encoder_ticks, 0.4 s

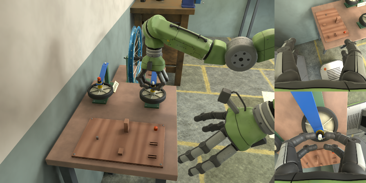R joints 9 -15 62 61 57 -138 -122, 486 -245 850, 2 8 -100, -97 24 0, 19, tips 18 -18 131, 18 17 130, -18 16 131, -18 -16 130. L joints -14 -68 37 141 22 -76 107, 341 133 957, 69 -17 -70, -28 -96 -5, 126, tips 18 74 147, 18 -74 147, -18 -74 147, -18 74 147. Torso joints 703. Base. Camera 420 490 1333, 14 -82 -56, -99 -17 -1
2155,1881,2755,2739,2698,479,664,19,18,-18,131,18,17,130,-18,16,131,-18,-16,130,1892,1279,2470,3649,2294,1179,3271,126,18,74,147,18,-74,147,-18,-74,147,-18,74,147,703,0,0,2048

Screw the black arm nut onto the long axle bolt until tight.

2154,1885,2744,2749,2717,452,555,10,18,-14,131,18,12,130,-18,8,131,-18,-8,130,1892,1279,2470,3649,2294,1179,3271,126,18,74,147,18,-74,147,-18,-74,147,-18,74,147,703,0,0,2048
